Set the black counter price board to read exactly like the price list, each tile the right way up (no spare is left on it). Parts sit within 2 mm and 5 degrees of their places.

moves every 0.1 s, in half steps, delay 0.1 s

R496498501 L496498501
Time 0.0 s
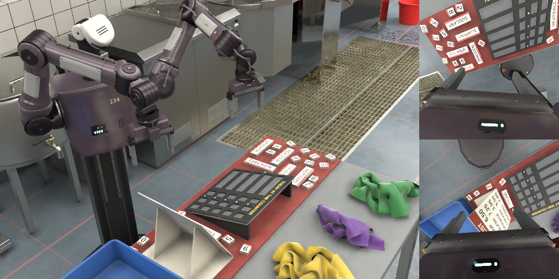C532 R443711556500600500588500547110e363629587 L518717633500600500411500453110e473641694

R496494501 L496494501
R496482501e504486499 L498482500e503484497
R496468501e506468499 L498466502e503466497
R498454500e504458499 L497454503e502456498
R497446503e504458501 L496446501e499454494
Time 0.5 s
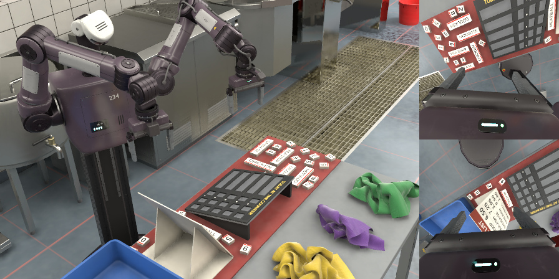C532 R443704556500600500588500547110e363623587 L518710633500600500411500453110e473635694

R497450503e504460501 L496450501e501456494
R496458501e504462499 L496456501e503458495
R498460500e506462499 L496458501e503460497
R498460500e506462499 L498460500e503460497
R496460501e504462499 L498460500e503460497
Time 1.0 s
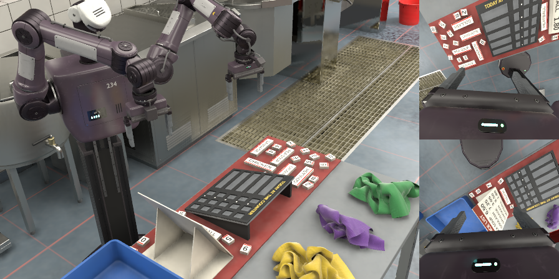C532 R443693556500600500588500547110e363613587 L518698633500600500411500454110e473625694

R496462501e503462497 L496460501e503462497
R496470501e505464495 L496470501e508464500
R496486501e507478494 L496486501e508480500
hold
hold
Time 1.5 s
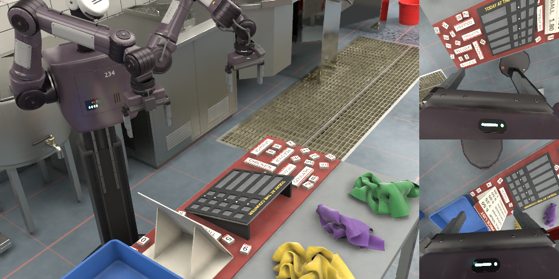C532 R443686556500600500588500547110e363603587 L518692633500600500411500453110e473616694

hold
hold
hold
B501503505
B503508516
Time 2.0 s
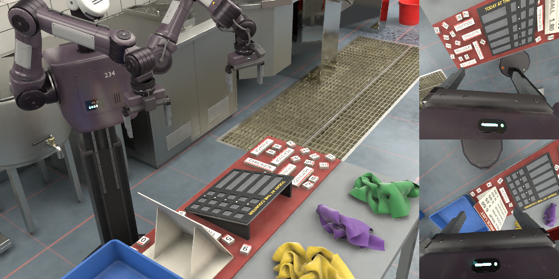C532 R443686556500600500588500547110e363604587 L518692633500600500412500453110e473616694

B505513528
B507519539
B508524549
B509528557
B510532564
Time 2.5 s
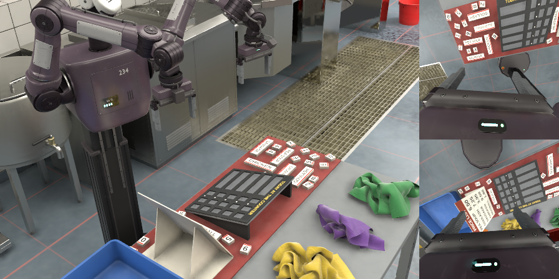C532 R466686568500600500581500559110e379604587 L529692654500600500419500441110e476616706

B511535570
B512537574
B512537576
B511537576
R494498499 B511536574
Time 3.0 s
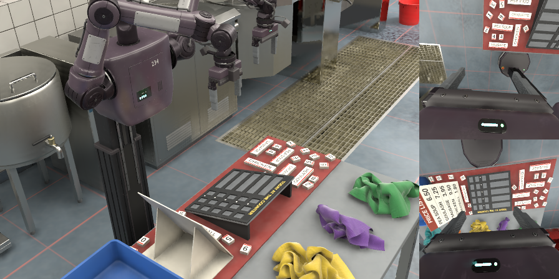C532 R505686600500600500562500579110e415604594 L542692700500600500438500421110e476616735

B511534569
B510531563
B509528556
B508523548
B506518537
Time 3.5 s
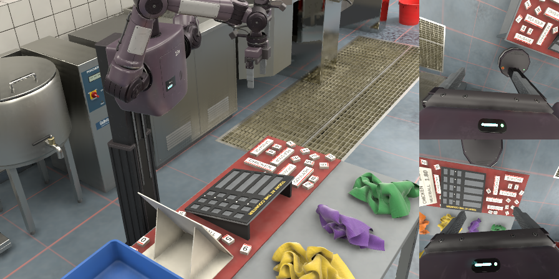C532 R530686636500600500541500591110e446603609 L542692743500600500459500409110e469616761

B504512526
B503507514
hold
hold
hold
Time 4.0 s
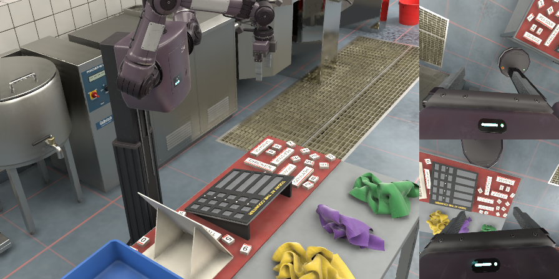C532 R535686647500600500534500594110e455603615 L540692754500600500466500406110e465616770

hold
hold
R494500499500504500460
R486504491500512500460
R473520482502520500460
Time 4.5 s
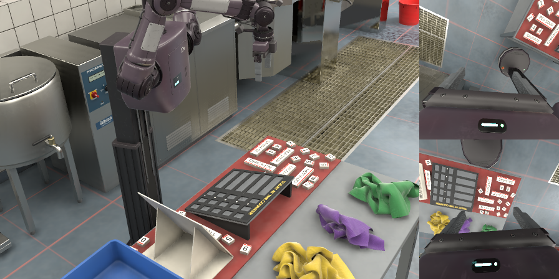C532 R535686646500600500537500593110e455604615 L540692754500600500466500406110e466616769

R461540474502528500500
R451560464502536500460e500504445
R443572458502540500460e510516418
R438578453502542500468e520532397
R437578449502542500500e521542393
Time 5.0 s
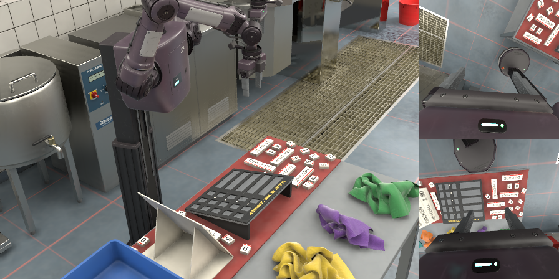C532 R523701637500600502564499577066e455604601 L540692754500600500466500406110e465616769

R435578447502540500500e513544403
R432578446500538500500e499538422
R432576444500538500500
R432574444502538502500e491550424
R430574444502536502500e491572408
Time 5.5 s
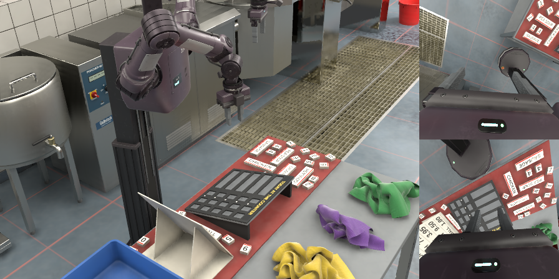C532 R506723622501600503588498547038e456615576 L540692754500600500466500406110e465616769

R431574440502534502500e485594401
R430574436502534500500e469612400
R430574436500534500500e452622408
R428572436500534502500e434610429
R428570436500532502500e413598444
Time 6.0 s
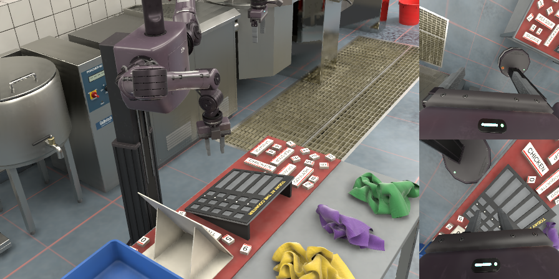C532 R487744605502600505599498515038e448643549 L540692753500600500466500406110e466616769

R428572436502532500500e393598461
R428572436502532500500e376594477
R428572435500530502500e366588496 Le505498497
R430570434500528502500e366568516
R434564437500526502500e385540526
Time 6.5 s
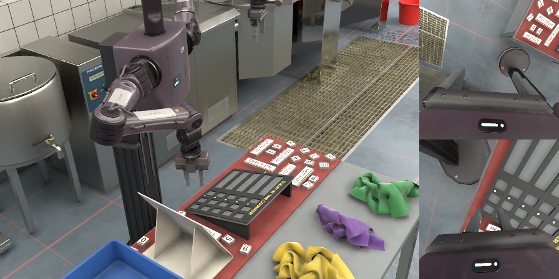C532 R468764587502600506599499485038e416669539 L540692754500600500466500406110e466616769

R444558445500524500500e412520526
R458550458500518500500e443504519
R467542471500512500500
R484530483500506500500
R495520495
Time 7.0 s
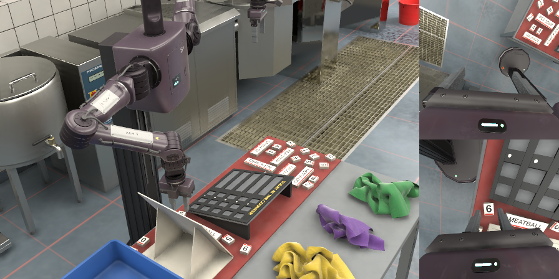C532 R456779574502600507595500468038e394675545 L540691753500600500466500406110e466616769

R500510500
hold
hold
hold
hold
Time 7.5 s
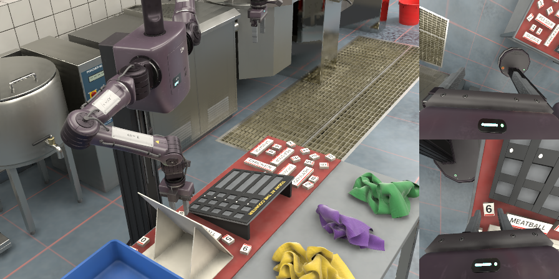C532 R456781574502600506595500468038e395675545 L540691753500600500466500406110e466616769

hold
R497498503
hold
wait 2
R499500504500502500500
R499504506
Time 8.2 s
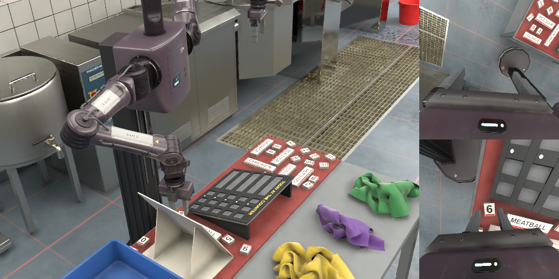C532 R456781574502600506595500468038e395675545 L540691753500600500466500406110e466616769

R499512506
R498520502
R498520500
R498514500500500500478
hold
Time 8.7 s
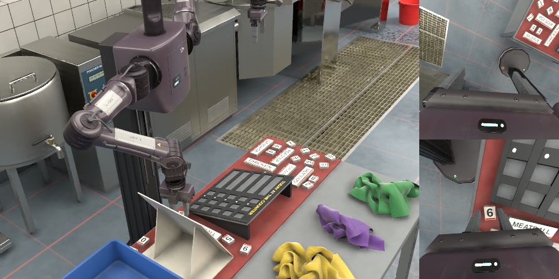C532 R456785575502600507595500467038e398675543 L540691753500600500466500406110e466616769

R498500500
hold
hold
hold
hold
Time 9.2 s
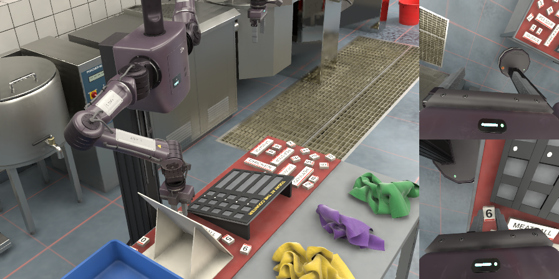C532 R456785575502600507595500468025e398675543 L540691753500600500466500406110e466616769

hold
R498498500
R498488500
R500476500500502500500
R504458501498506498500
R513442501498514498500
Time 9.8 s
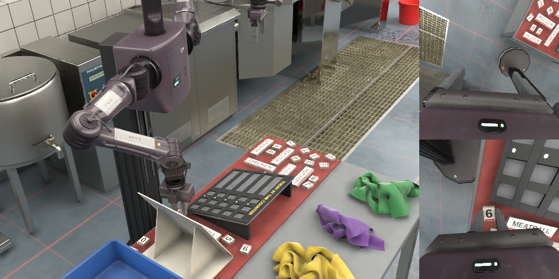C532 R456783575502600507594500467025e397675544 L540691753500600500466500406110e466616769

R531438499496530499500
R549446497493546497500
R561454498493554495500
R565462497492558494500
R567468497492562492500
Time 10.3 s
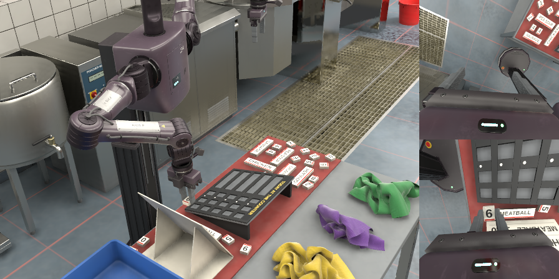C532 R467768575506600500579495438025e401674542 L540691754500600500466500406110e466616769

R565472497493562489500
R565476497493562487500
R567478497494562485500
R569480497496562484500
R569482497496562482500
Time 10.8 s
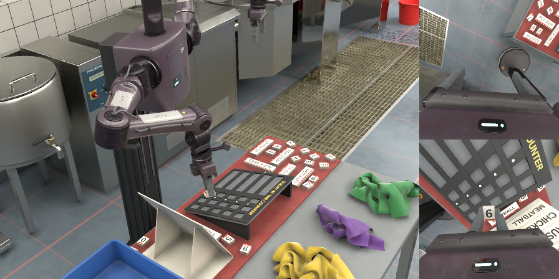C532 R485760574514598488530485406025e421672539 L540691754500600500466500406110e466616769

R567486497496562482500
R567490497497560480500e576478509 Le506500499
R567492495499560478500e575466514
R566494493501558477500e570472517
R560500494501552479500
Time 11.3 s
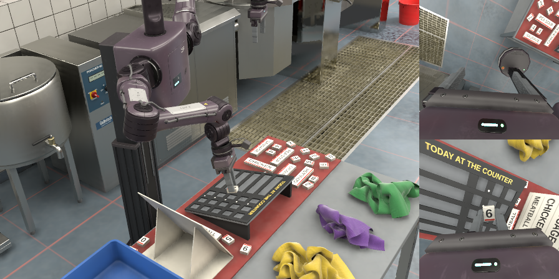C532 R505757573521595477470483406025e442668541 L540691754500600500466500406110e466616769

R552506494502544481500
R537518493501530485500
R525526494500518490500
R511524495
R503516497
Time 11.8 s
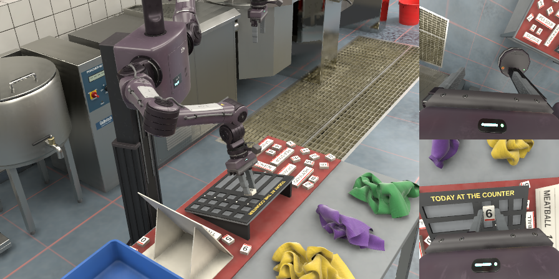C532 R519762572525592469437492423025e454669545 L540692754500600500466500406110e465616769

R500510498
hold
hold
hold
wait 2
R497498497
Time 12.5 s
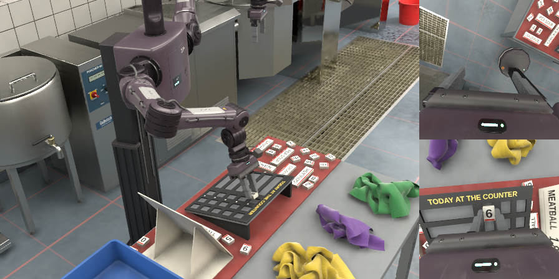C532 R519764572525592469437492423025e454670545 L540692754500600500466500406110e465616769

hold
hold
R496500501
hold
R498500500
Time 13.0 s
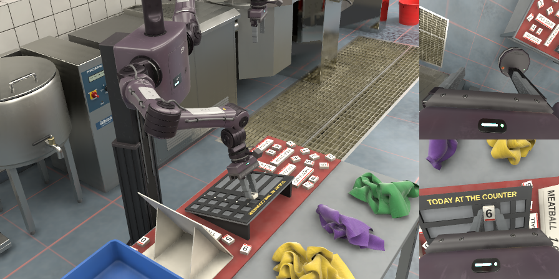C532 R519764571525592469437492423025e454670545 L540692754500600500466500406110e465616769

R503508497
R505516497
R503516497502502500500
R502512500
R498506502502500500500
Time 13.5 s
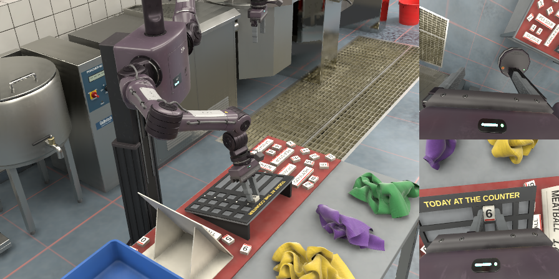C532 R521767571525592470436492423025e455671545 L540692754500600500466500406110e465616769

R497504505504498499500
R498504502512496499500
R498506498518496500500
R498506498514498499500
R498504498
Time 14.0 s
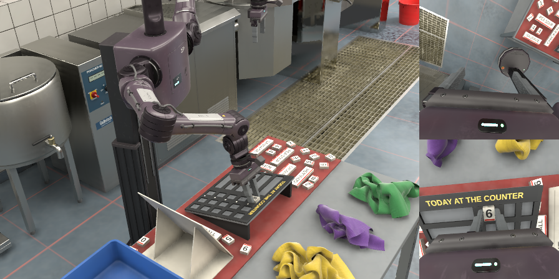C532 R521768571526594479438500422025e451672543 L540691754500600500466500406110e465616769

hold
hold
R498500500
hold
hold
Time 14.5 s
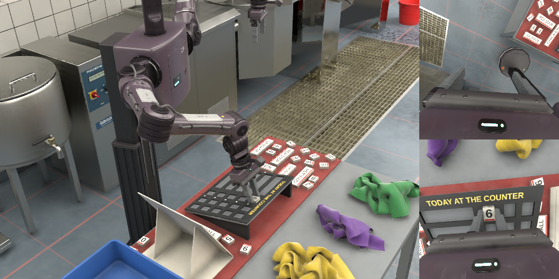C532 R521768571526594480438500422025e449672543 L540692754500600500466500406110e466616769

hold
R498498500
hold
hold
hold
R498498500500500500510
R498498500500500500505
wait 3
